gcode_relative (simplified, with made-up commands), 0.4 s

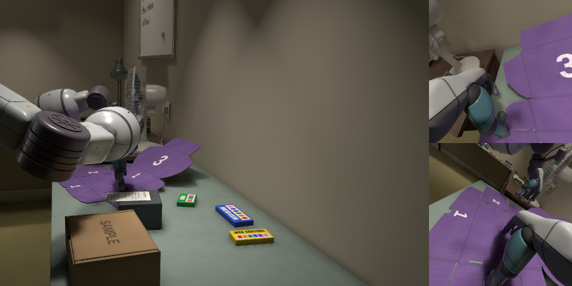R 683 -162 19, 2 1 -100, 43 90 2, 81, tips 22 -14 151, 22 122 155, 8 55 93. L 835 92 56, -14 -17 -97, -96 -21 18, 29, tips 24 -24 133, 25 -92 135, 8 -54 93. Base. Camera 10 -1364 416, 67 72 -18, 74 -67 4

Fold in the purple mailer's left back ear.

T1 G91 G1 X0.0 Y0.0 Z0.0 A0.0 B0.0 C0.0 S66.1
T1 M100 (index) -0.7 -1.0 0.5
T2 G91 G1 X-23.9 Y-12.5 Z-27.6 A0.0 B0.0 C0.0 S33.9
T2 M100 (thumb) -1.5 2.4 4.5
T2 M100 (index) -1.5 -3.1 5.0
